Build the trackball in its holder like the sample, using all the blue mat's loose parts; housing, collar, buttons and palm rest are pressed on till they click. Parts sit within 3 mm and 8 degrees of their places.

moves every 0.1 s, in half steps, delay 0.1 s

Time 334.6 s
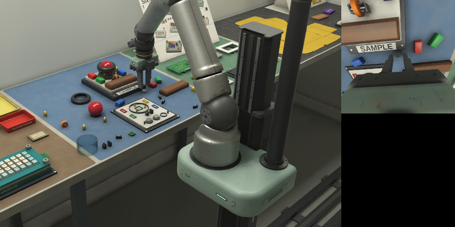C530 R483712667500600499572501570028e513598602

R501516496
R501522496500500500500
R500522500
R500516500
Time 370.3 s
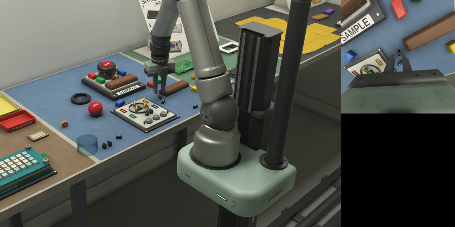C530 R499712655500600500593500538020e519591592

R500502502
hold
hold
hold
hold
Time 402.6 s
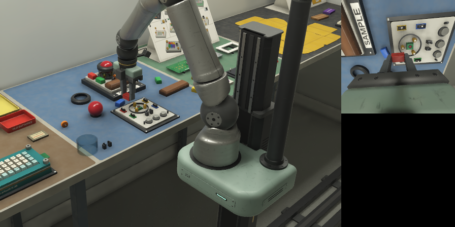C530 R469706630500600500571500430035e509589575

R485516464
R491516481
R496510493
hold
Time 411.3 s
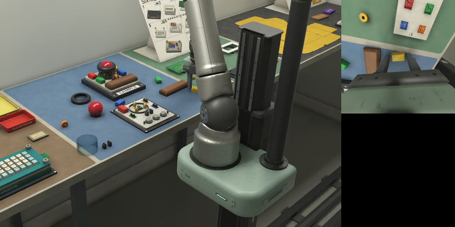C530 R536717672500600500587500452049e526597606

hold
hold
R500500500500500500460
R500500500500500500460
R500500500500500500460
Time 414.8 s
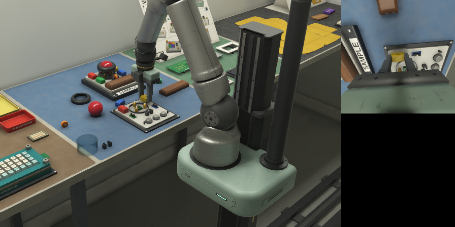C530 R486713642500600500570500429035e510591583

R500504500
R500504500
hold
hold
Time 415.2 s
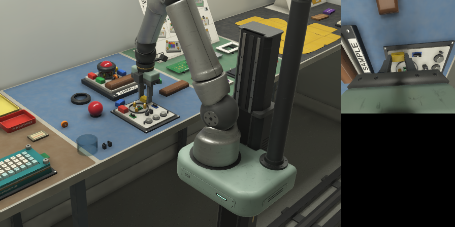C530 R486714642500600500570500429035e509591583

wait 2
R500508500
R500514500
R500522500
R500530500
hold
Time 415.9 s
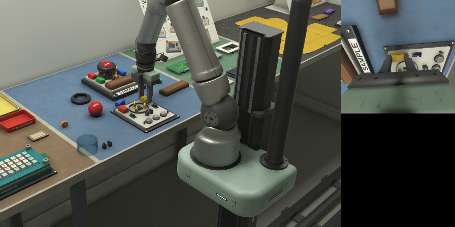C530 R486714642500600500570500429035e509591583

R500528500
R500522500
R500516500
R500512500
R500508500
R500506500
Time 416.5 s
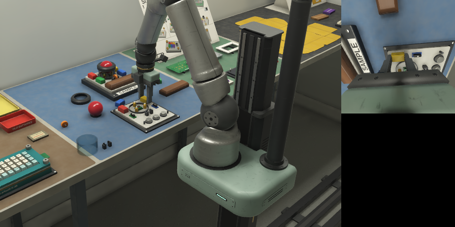C530 R486714642500600500570500429035e509591583

hold
hold
R500500500
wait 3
R500500500500500500514
hold
hold
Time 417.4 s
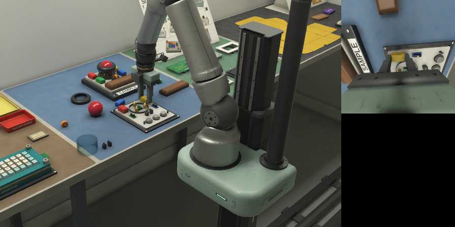C530 R486714642500600500570500429050e509591583

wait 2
R500494500
R500486500
R500478500
R501474506
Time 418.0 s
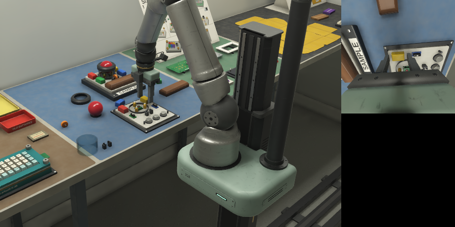C530 R486713642500600500570500429049e510591582

R503476514500504500500
R505484528500508500500
R510492551500514500500
R517500572500522500500
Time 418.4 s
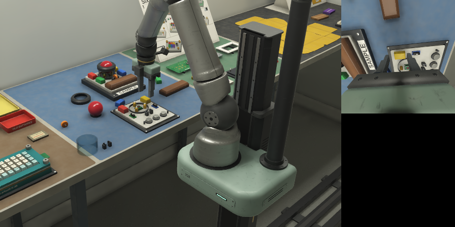C530 R486708645500600500568500427049e511590582

R522504589500526500500
R522506600500528500500
R523508605500530500500
R523508604502530500500
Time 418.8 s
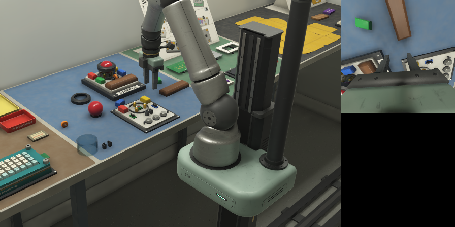C530 R491708664500600499553500415049e506597593

R521506598502528500500
R518506584500526500500
R515506564500520500500
R510506543502512500500
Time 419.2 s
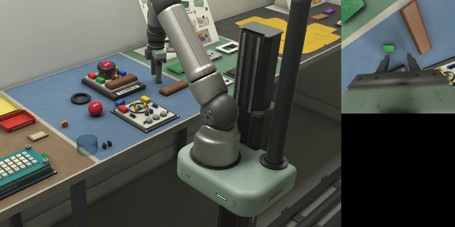C530 R495710686500600499533499406049e503607607

R506504525502506500500
R501502512
hold
hold
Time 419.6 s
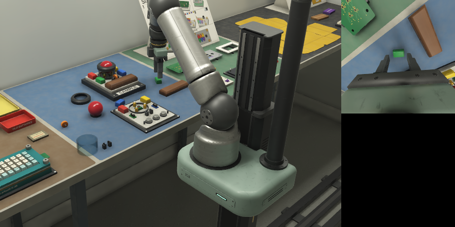C530 R497711692500600500527500404049e502611612

R501510498
R501522496500502500500
R501528498
R500526498
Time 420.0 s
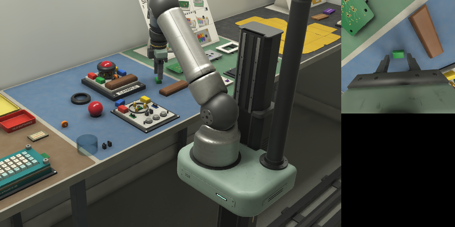C530 R497713692500600500527500404049e502612612

R500518500
R500512500
hold
hold
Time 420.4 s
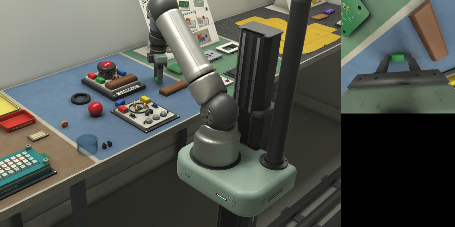C530 R497717692500600500526500404049e501614613

hold
R500500500500500500460
R500500500500500500460
R500500500500500500462
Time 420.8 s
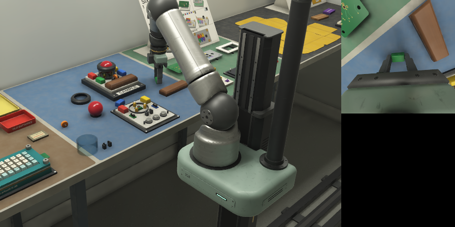C530 R497718692500600500526500404035e501614613

hold
R500496500
R500488498
R497478488500498500500e511480487
R493468473500494500500e512470474
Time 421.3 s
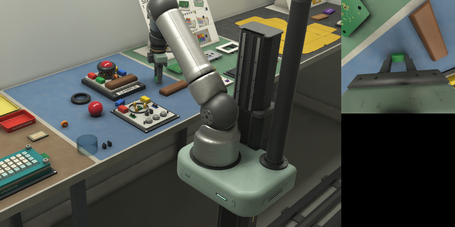C530 R497716691500600500526500404035e501613613

R489462453500490500500
R479462431500486500500
R475468413500484500500
R474480401498482500500
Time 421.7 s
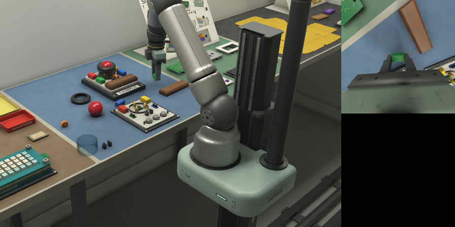C530 R494709681500600500533500406035e503604603

R471490396498482500500
R470496394500480500500
R470498394500480500500
R472500394498480499500
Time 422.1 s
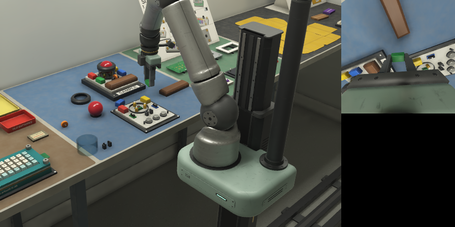C530 R488706659500600501547501412035e507594587

R472500394498480499500
R471500396500482500500
R471500398500482500500
R472500402498482500500
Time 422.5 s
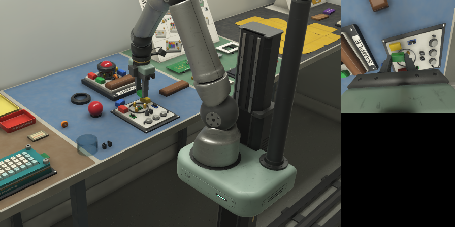C530 R482706635500600501559500420035e512587574

R477500415498484500500
R482502434500488500500
R488506458500492500500
R492514477
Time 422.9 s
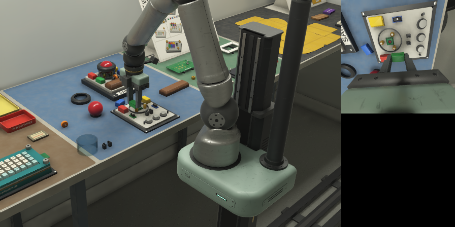C530 R477706616500600500569500427035e518584566

R498516490498498500500
R500514498
R500510502
hold
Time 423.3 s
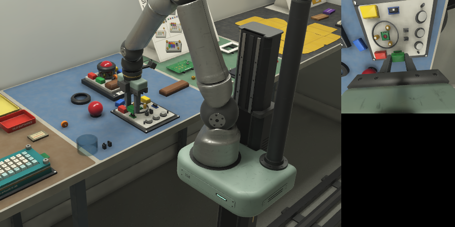C530 R476709613500600500570500429035e516585566

hold
hold
R500504500
R500510500
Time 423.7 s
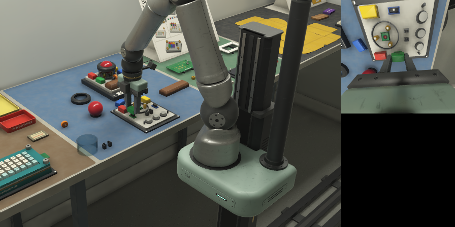C530 R476710613500600500570500429035e516585566

R500514500
R500514500
R500512500
R500508500
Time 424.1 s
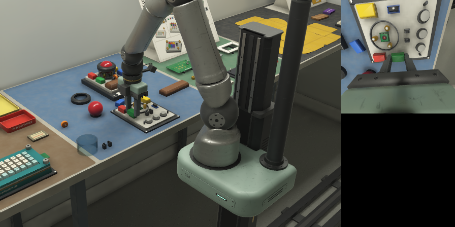C530 R476713613500600500570500429035e514586567

R500506500
R500506500
R500504500
R500504500
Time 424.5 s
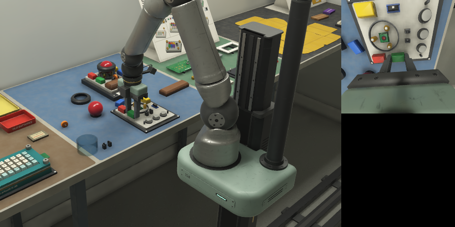C530 R476714613500600500570500429035e512586567

R500502500
hold
hold
R500508500e498500509
R500514500
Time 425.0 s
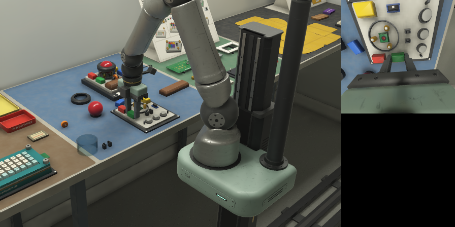C530 R476714613500600500570500429035e512586568

R500522500
R500528500
R500530500
R500528500
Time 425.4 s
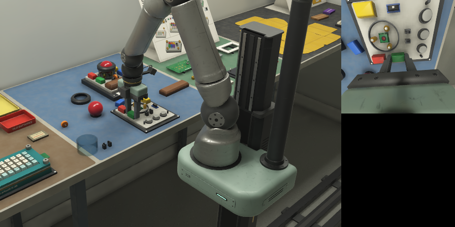C530 R476715613500600500570500429035e512586569

R500522500
R500516500
R500512500
R500506500
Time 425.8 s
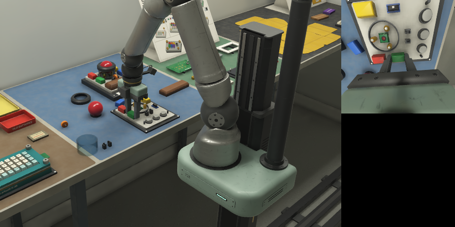C530 R476715613500600500570500429035e512586568

hold
hold
R500500500
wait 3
R500500500500500500510
hold
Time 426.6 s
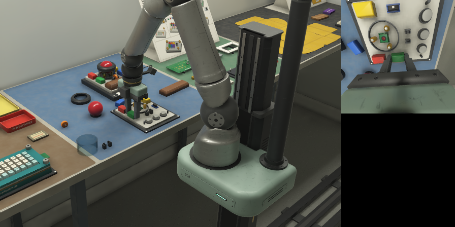C530 R476715613500600500570500429035e512586568

hold
hold
R500498500
R500494500
R500488500
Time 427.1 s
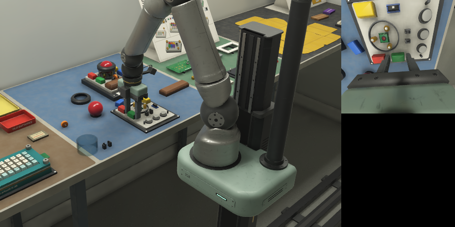C530 R476714613500600500570500429045e512586568

R500476500
R498470500500498500500
R499472502500494500500
R496480507500486500500
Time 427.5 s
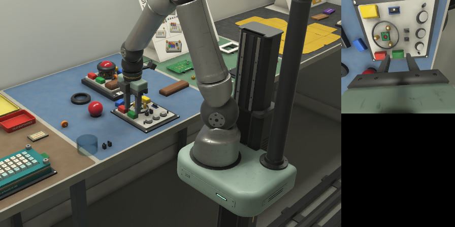C530 R475709613500600500571500430045e516585567

R493490514500474500500
R491498521500462500500
R486500526500448500500
R483500531500438500500
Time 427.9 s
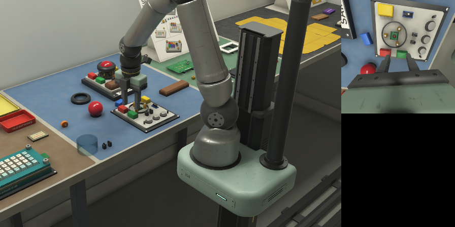C530 R474707617500600500586500449045e516585568

R481500533500434500500
R483500533500434500500
R483500533500432500500
R482502535500432500500
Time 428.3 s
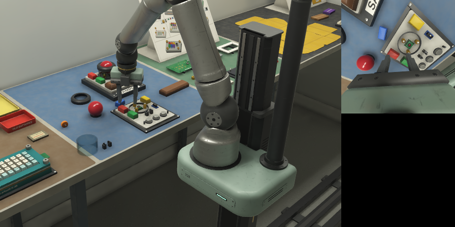C530 R470707624500600499600500497045e513587572

R482500535502432500500
R481500533500432500500
R483500533500432502500
R484502535500434502500
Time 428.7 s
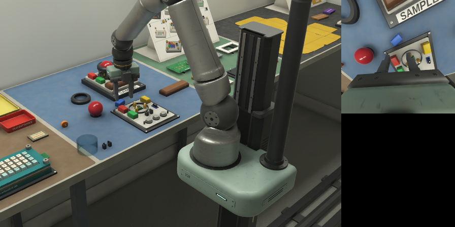C530 R466707632500600500588500548045e510589578

R483502531500438500500
R484506527500444500500
R489512521500456500500e498512527
R494516516500470500500
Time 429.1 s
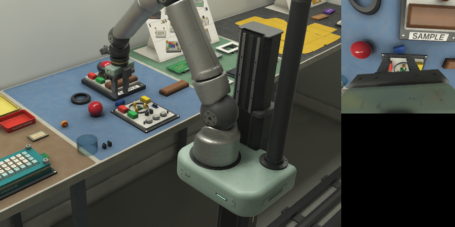C530 R462708638500600500558500581045e508592584

R496516509500484500500
R499510502502494500500
hold
R500502500
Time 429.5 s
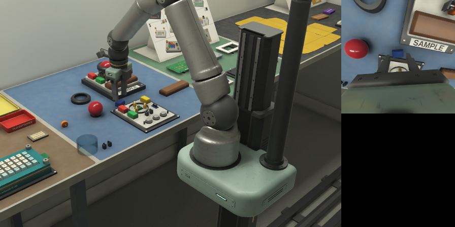C530 R461711640500600500549500587045e507594588

hold
hold
R498510500500498500504
R496520501
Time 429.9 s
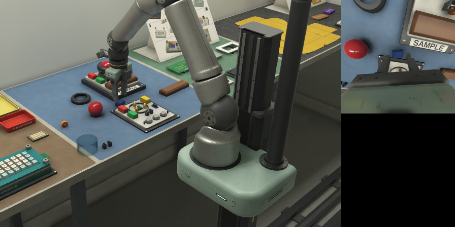C530 R461711640500600500549500587045e507594588

R496526501
R498524500
R498520500
R500512500
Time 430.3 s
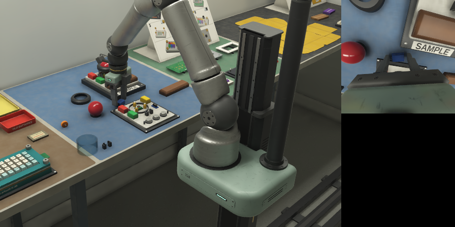C530 R461716640500600500548500588049e505596590

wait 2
R500500500
hold
R500500500500500500460
R500500500500500500460
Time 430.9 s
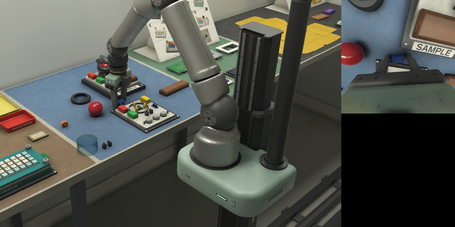C530 R461717640500600500548500588049e504597591

R500500500500500500460
R500500500500500500490
R500500500500500500490
R500492500500500500490
R500484500
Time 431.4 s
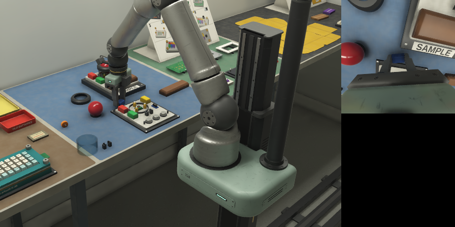C530 R461717640500600500548500588035e504597591

R500472500
R502464500500498500500
R510462498500490500500
R520466497500480500500
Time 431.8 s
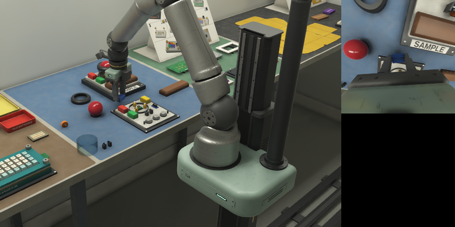C530 R461711640500600500546500589035e507594588

R533474492498464500500
R546484487498448500500
R556492486500440500500
R560498485500434500500
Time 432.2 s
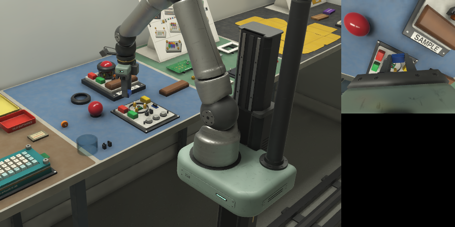C530 R470706638500600500516500599035e514590586

R562500483500432500500
R562500485500432500500
R562500483500434500500
R558500486500436500500
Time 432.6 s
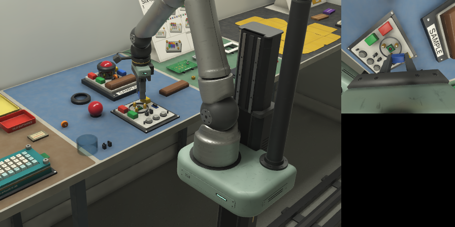C530 R484706635500600500465500594035e524586583

R551500488500444498500
R539504491500456498500
R523512492500472500500
R512516497500488500500
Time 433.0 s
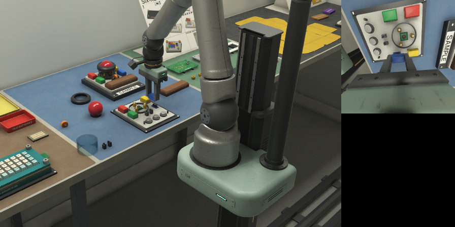C530 R494706632500600500432500574035e530584579

R504516499500496500500
R502512500
hold
R500502502
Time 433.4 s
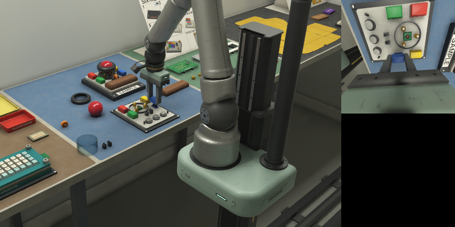C530 R495709632500600500430500571035e530584581

hold
R500500500
hold
R500504500
R499510502
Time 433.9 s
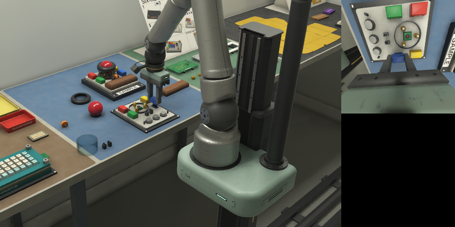C530 R495709632500600500430500571035e530584581

R499514502
R500514500
R500512500
R500508500
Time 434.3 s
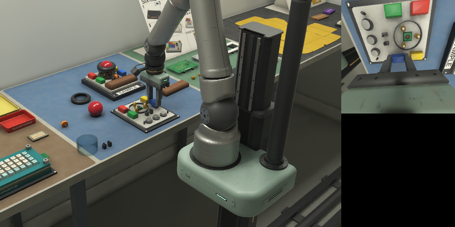C530 R494712632500600500430500571035e528585583

R500506500
R500506500
R500506500
hold
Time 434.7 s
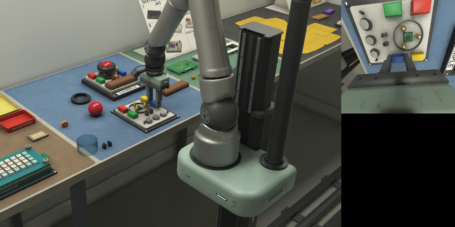C530 R494714632500600500430500571035e528586584

hold
R500508500
R500514500
R500522500
R500528500
